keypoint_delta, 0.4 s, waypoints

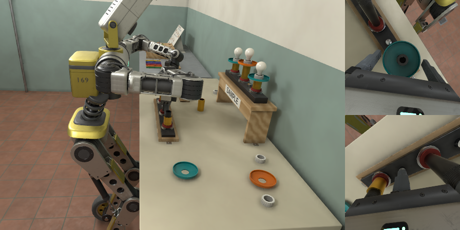R 8 557 1172, 0 100 0, 15 0 99, 0. L -18 514 1396, -32 86 -41, -79 0 62, 110. Base. Camera 618, 3 43 90, 100 -7 0

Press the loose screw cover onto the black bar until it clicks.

R501505500499500499499500499 L499500500501499498504500501 B500500500
